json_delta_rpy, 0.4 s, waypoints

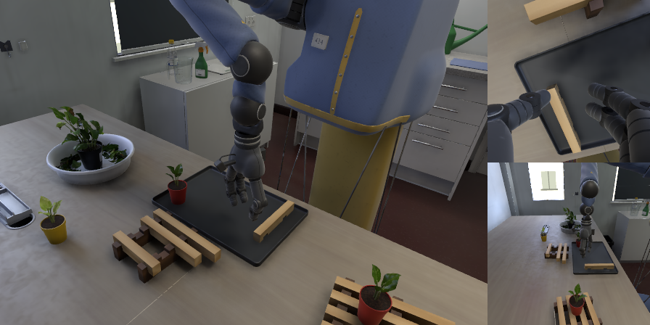R 582 105 102, -2 3 -100, -20 -98 -3, 51, tips 0 -38 176, 15 36 178, -15 36 178. Camera 1048 593 626, -58 -63 -51, -75 66 4

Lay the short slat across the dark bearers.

{"arm": {"position": {"x": -84.6, "y": 23.4, "z": -22.9}, "rotation": {"roll": -3.1, "pitch": -0.9, "yaw": 21.9}, "thumb": {"thumb_x": 0.0, "thumb_y": -0.6, "thumb_z": -0.1}, "index": {"index_x": 0.0, "index_y": -0.3, "index_z": -0.1}, "middle": {"middle_x": 0.0, "middle_y": 0.6, "middle_z": -0.1}}}
